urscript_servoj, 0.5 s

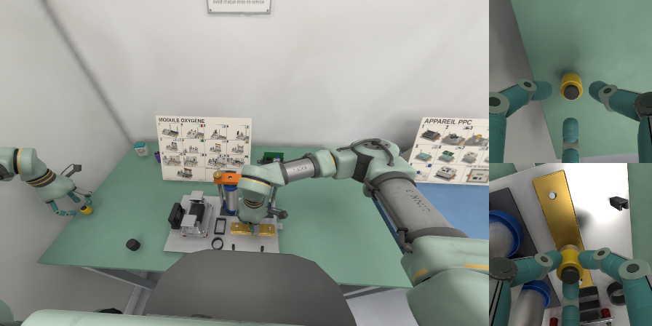R joints 81 15 -100 119 -135 99 120, 354 -4 939, 0 1 -100, -70 71 1, 19, tips 0 -18 145, 15 9 145, -16 9 145. L joints 92 76 -118 64 -100 79 -105, 396 665 925, -1 0 -100, 38 -93 0, 43, tips 0 30 147, 26 -15 147, -26 -15 147. Torso joints 454. Base. Camera 106 8 1491, 70 4 -72, 5 -100 0
servoj([1.4095, 0.2615, -1.7494, 2.0739, -2.3555, 1.7359, 2.0973]) # right
rq_move(220) # right
set_thumb([0.000, -0.018, 0.145]) # right
set_index([0.015, 0.009, 0.145]) # right
set_middle([-0.016, 0.009, 0.145]) # right
servoj([1.6037, 1.3344, -2.0623, 1.1149, -1.7453, 1.3767, -1.8396]) # left
rq_move(177) # left
set_thumb([0.000, 0.030, 0.147]) # left
set_index([0.026, -0.015, 0.147]) # left
set_middle([-0.026, -0.015, 0.147]) # left
set_torso([0.454])
set_base([0.000, 0.000, 0.0000])

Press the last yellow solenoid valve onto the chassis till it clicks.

servoj([1.3849, 0.2632, -1.7656, 2.0603, -2.3784, 1.7171, 2.0973]) # right
rq_move(205) # right
set_thumb([0.000, 0.013, 0.125]) # right
set_index([-0.024, -0.013, 0.110]) # right
set_middle([0.022, -0.015, 0.110]) # right
servoj([1.4903, 1.3025, -2.0441, 1.0688, -1.6587, 1.2682, -1.8305]) # left
rq_move(209) # left
set_thumb([0.000, 0.019, 0.147]) # left
set_index([0.019, -0.011, 0.147]) # left
set_middle([-0.017, -0.010, 0.147]) # left
set_base([0.000, 0.000, 0.0003])
